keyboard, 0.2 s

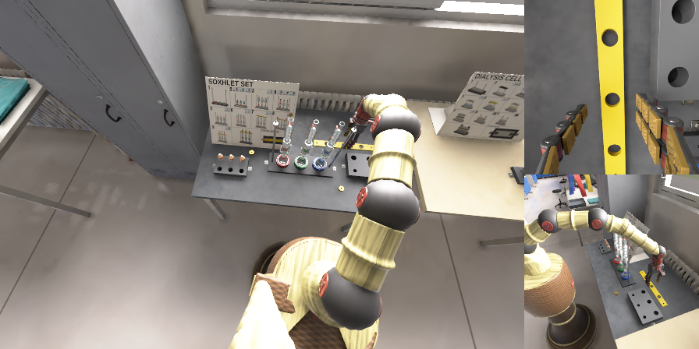R 477 955 648, 0 100 0, -11 0 -99, 70. Base. Camera 1737, 0 91 41, 100 0 0

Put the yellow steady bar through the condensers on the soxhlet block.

> d1 f11 s1 x14
